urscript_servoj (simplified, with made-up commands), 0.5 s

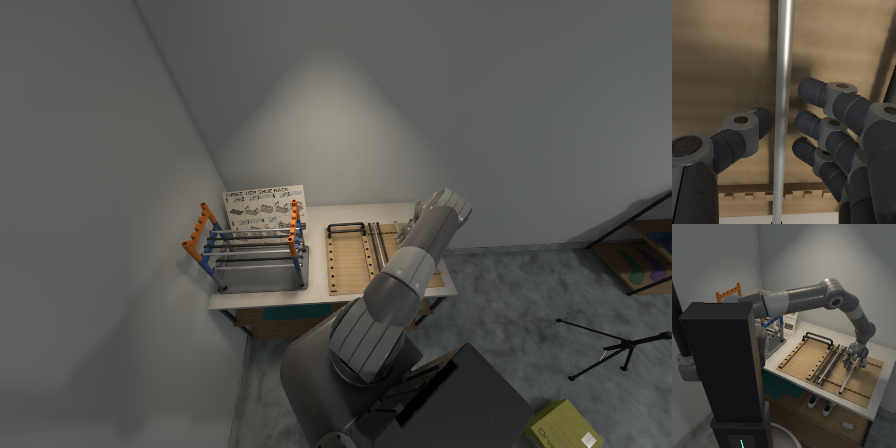R joints 74 80 16 63 -32 48 -129, 345 -582 55, 4 6 -100, 50 86 7, 18, tips 0 -21 176, 30 20 178, 0 20 178, -30 20 179. Torso joints 915. Base. Head -35 50. Camera 3 112 1060, 52 -36 -77, -57 -82 0
servoj([1.2987, 1.3970, 0.2790, 1.1060, -0.5529, 0.8416, -2.2460])
rq_move(225)
set_thumb([0.000, -0.021, 0.176])
set_index([0.030, 0.020, 0.178])
set_middle([0.000, 0.020, 0.178])
set_ring([-0.030, 0.020, 0.179])
set_torso([0.915])
set_base([0.000, 0.000, 0.0000])
set_head([-0.6082, 0.8784])

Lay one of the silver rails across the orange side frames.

servoj([1.2945, 1.4352, 0.2765, 1.0732, -0.5528, 0.8303, -2.2463])
rq_move(255)
set_thumb([0.000, -0.013, 0.176])
set_index([0.030, 0.011, 0.179])
set_middle([0.000, 0.011, 0.178])
set_ring([-0.030, 0.013, 0.179])
set_base([0.000, 0.000, -0.0002])
